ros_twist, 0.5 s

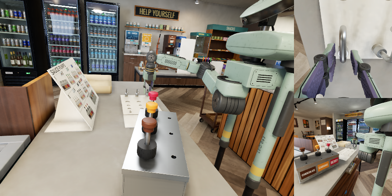R 582 -427 54, 3 -12 -99, 98 20 0, 28. Base. Camera 607 688 397, -2 -94 -34, -100 -1 8

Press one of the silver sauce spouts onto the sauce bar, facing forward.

twist: {linear: {x: 0.000, y: 0.000, z: 0.000}, angular: {x: -0.02, y: 0.00, z: 0.00}}
gripper: {position: 0.000}
cmd_vel: {linear: {x: 0.000, y: 0.000}, angular: {z: 0.000}}
